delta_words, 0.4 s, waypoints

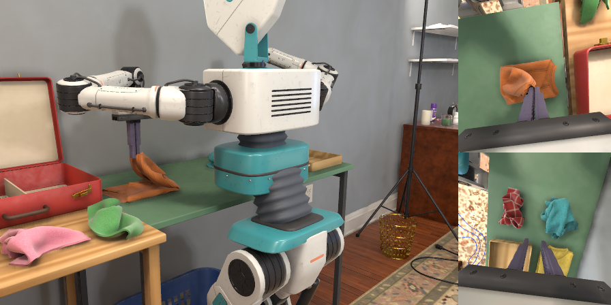R 120 178 1717, 0 100 0, -68 0 73, 33. L -319 282 1324, 0 100 -1, -74 -1 -68, 4. Base. Camera 421, 0 20 98, 100 0 0

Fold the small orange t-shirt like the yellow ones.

R right 0 L left 23 down 33 near 22 tipaway 0 close 4 B500500500
